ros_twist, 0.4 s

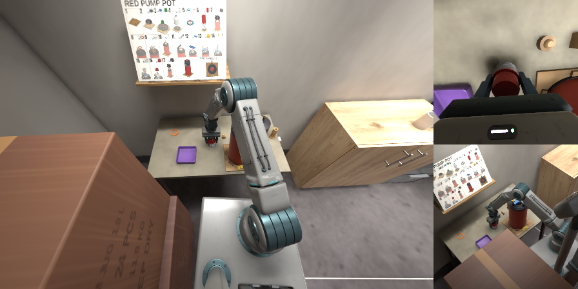R 576 210 740, 0 1 -100, 8 -100 -1, 57. Base. Head 2 54. Camera -4 153 1512, 58 2 -81, 4 -100 0

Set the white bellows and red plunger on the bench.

twist: {linear: {x: 0.000, y: 0.000, z: -0.023}, angular: {x: 0.00, y: 0.00, z: 0.00}}
gripper: {position: 0.054}
cmd_vel: {linear: {x: 0.000, y: 0.000}, angular: {z: 0.000}}
head: {pan: 0.00, tilt: 0.00}
